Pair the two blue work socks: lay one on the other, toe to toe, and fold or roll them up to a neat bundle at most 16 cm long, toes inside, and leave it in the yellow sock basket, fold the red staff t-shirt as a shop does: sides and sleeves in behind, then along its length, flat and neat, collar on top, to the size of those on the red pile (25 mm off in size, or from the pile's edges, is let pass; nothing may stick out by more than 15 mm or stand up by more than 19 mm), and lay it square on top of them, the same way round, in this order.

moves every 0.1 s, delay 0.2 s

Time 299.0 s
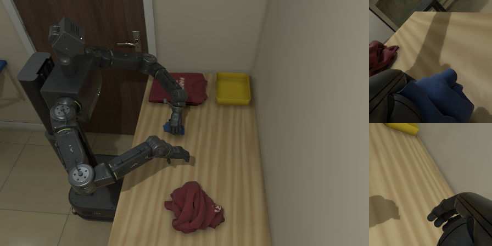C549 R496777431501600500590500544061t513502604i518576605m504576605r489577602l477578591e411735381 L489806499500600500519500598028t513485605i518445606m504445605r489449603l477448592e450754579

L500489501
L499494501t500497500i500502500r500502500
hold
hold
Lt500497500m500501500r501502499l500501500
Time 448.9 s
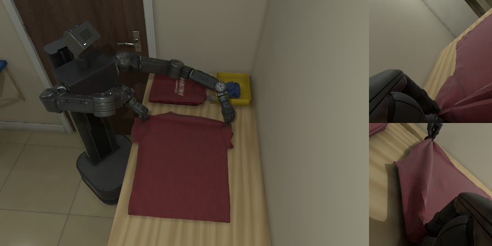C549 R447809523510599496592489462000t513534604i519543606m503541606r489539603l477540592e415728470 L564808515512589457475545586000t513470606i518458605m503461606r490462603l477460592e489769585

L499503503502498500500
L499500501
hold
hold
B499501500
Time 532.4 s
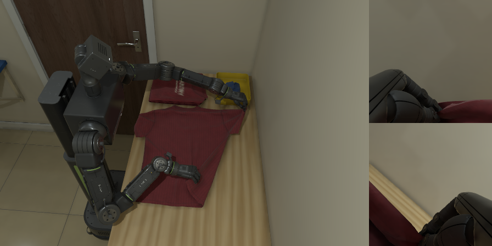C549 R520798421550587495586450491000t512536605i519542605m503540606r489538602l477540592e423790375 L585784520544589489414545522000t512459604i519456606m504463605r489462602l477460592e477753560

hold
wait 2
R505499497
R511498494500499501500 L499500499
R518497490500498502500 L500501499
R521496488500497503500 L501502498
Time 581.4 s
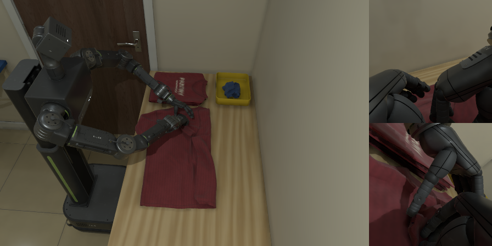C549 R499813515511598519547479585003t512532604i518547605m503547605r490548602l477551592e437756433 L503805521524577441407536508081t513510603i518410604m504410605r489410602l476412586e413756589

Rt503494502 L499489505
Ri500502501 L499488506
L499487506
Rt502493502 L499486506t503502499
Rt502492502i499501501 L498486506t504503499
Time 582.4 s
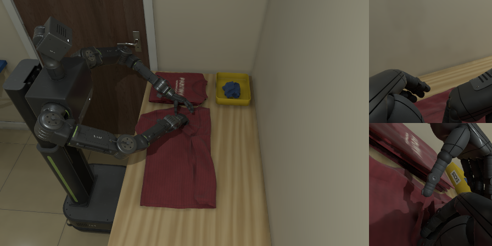C549 R499813515510598519547478585002t516534604i517549606m504550606r490548602l477551592e437756433 L502797524525577441407536508081t511507604i518410604m504410605r489410602l476412586e412750594

Rt495485504m499500500 L498494501500501501500
Rt494484504m500499500 Lt506505498
Rt493483503i500499499m500499499 Lt506505498
Rt492481503
Rt491480503m500499499 Lt506505498
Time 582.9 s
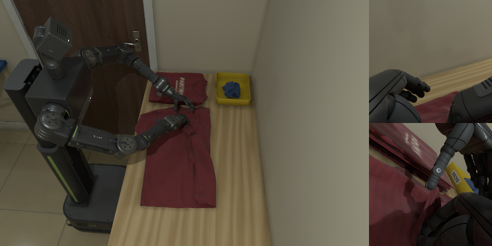C549 R498813516510598519547478585001t517536603i517549606m503549606r490548602l477551592e437756433 L503796525526576441407537508081t512508603i518410604m504410605r489410602l476412586e412749594

Ri500499500
Rt495492502r500498500l500497500 Lt503505498
Rt498505498i500497499m500498499r500496500l500495500 L498497500t502505498
Rt499512495i500493497m500496498
Rt499511495 Lt503505498
Rt499506497 Lt503505498
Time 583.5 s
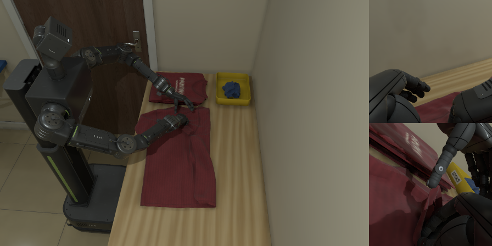C549 R498814515510598519547479585000t516540601i517547604m503547604r490545602l477546592e437756433 L502796525525577441407537508081t513509603i518410604m504410605r489410602l476412586e412749594

Lt502505498
Rt500503499m500499500 Lt502504498
Ri499494498 L498498500t502504498
Rt500503499 Lt502504498
Rt500501499r500499501l500499500 Lt504504498
Rt500500501i500495499m500500501 Lt500503498
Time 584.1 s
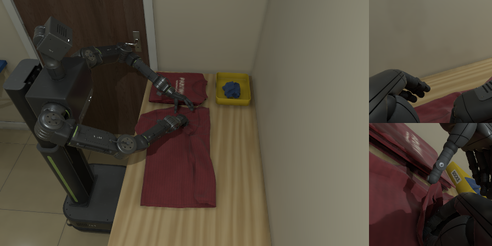C549 R499814515510598519547478585000t513542600i518548604m503545603r490544602l477546592e437756433 L502795525525577441407536508081t512510602i518410604m504410605r489410602l476412586e412748595

Rt500499501i500496499 Lt504504499
Lt500504499
R499506496t500498501r500499500 Lt504505499
R499507496t500496502i500498500m500501501 Lt502505498
Rt500495502 L499497500
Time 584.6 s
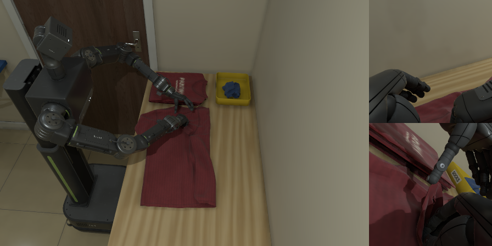C549 R499814515511598519547478585000t513541601i518548605m503545604r490543602l477545592e437756433 L502795525525577441407536508081t511510602i518410604m504410605r489410602l476412586e412748595

Rt500494502i500499500 L499495500t503505498
Rl500499500 L499493500t502505498
Rt499493503 L499491500t504505498
Rm500502501 L499490500t502504498
L499489500t505505499
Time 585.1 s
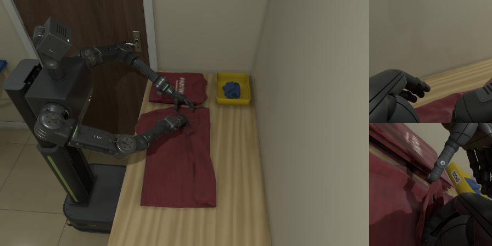C549 R499814515511598519547478585000t514540601i518548605m504545604r490543602l477544592e437756433 L502794525525577441407537508081t510510602i518410604m504410605r489410602l476412586e412747595

Rt499492503 L499490500t502505499
Ri500499500 L499491500t506505498
Lt506506498
hold
Lt504506498
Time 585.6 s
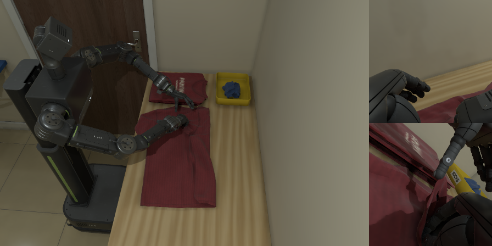C549 R499814515510597520547478585000t514541602i518548605m504545604r490543602l477544592e437756433 L503792525526576441407537508081t509509603i518410604m504410605r489410602l476412586e412747595

L497494500t505506498
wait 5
Lt516506499i500502500m500511500r500507500l500508504
Li500510503m500519501r500516503l498511505
Li501519503m499516501r499519502l496516506
Li502519503m499518498r498519501l497517505
Li502519501m500517497r499518499l498517503
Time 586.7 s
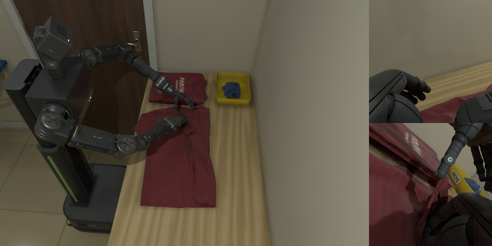C549 R499814515510597520547478585000t514540602i518548605m504546604r490542602l477544592e437756433 L503792525526576441407537508077t515510604i518416606m504423606r489421604l475421590e412747595

Li501519499m501517496r500518497l502516501
R498508496 Li499518498m501516494r502517496l504515500
Li498518496m501515493r502516494l506514498
Li498517494m500514491r502516493l506514497
Li498515494m500513490r502515492l506514495
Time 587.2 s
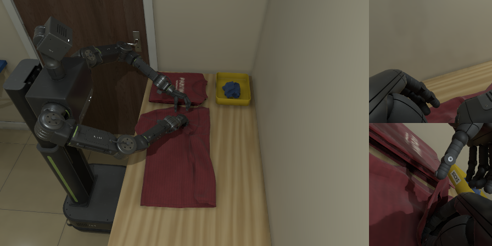C549 R499814515510597520547478585000t514540602i518548605m504546604r490542602l477544592e437756433 L503792526526577441408537508049t516510604i519447607m504449600r489449601l475446594e412747595

Li499510494m500512489r502514490l505513494
Li499507495m501511489r502513489l505512493
Li500504496m500509488r502511488l504509494
Li500504496m501508488r501508489l503506494
L497495500500500503500i500503496m500505490r501505491
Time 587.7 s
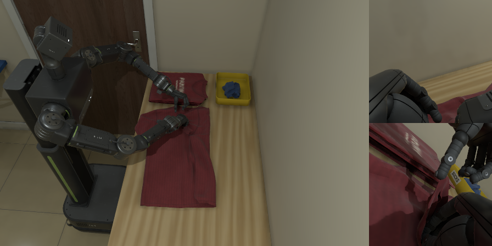C549 R499814515510597520547478585000t514540602i518548605m504546604r490542602l477544592e437756432 L503792526526577441408537508030t516510604i517467598m504469584r492472587l483467586e412747595

L495497500501499504500i500503496m500502492r500503493l502502496
L493499500502498506500i499502496m500500494r500501494l502502496
L492501500503497508500i499502496m500499495r500500494l502501496
L491502500503496509500i500502496m500498495r500500494l502501496
L490503500503496510500i500502495m500498495r500499495l502501496e505488503
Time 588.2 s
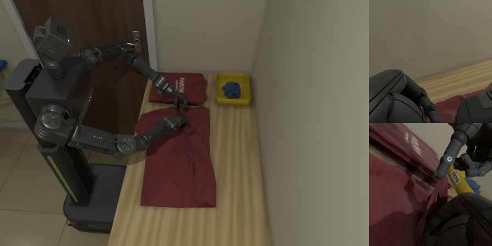C549 R499814515510597520547478585000t514540602i518548605m504546604r490542602l477544592e437756432 L502793526525579443406534506024t516509604i516472590m505474569r493478573l484474578e412747595

L490504500503495511500i500501495m500498495r500499495l502501495
L490504500503495512500i500501495m500498495r500499495l502501495
Rr500499500 L491505500503495512500t508508497i500501495m500498496r500499495l502501495
L491505500503496512500i500501495r499498495l502500495
L491506500502496512500i500501495m500499500r499498496l502500495
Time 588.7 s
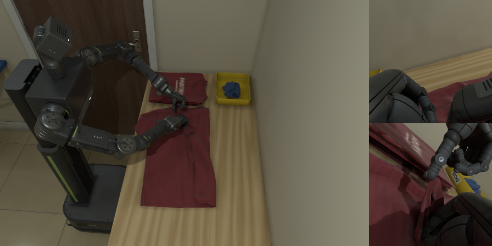C549 R499814515511597520547478585000t514540602i518548605m504546604r490543602l477544592e437756433 L499796526519583448402522500021t518506605i516474583m505471562r493477565l485475571e413745596

L491506500502496512500i500500495r499498496l502500495
L491507499502496512500i500500495r500497496l501500495
L491507498501496513500i500500495r500497496l501500495
L492508498501496513500i500500495l501499495
L492508498500497513500i500499495l501499496
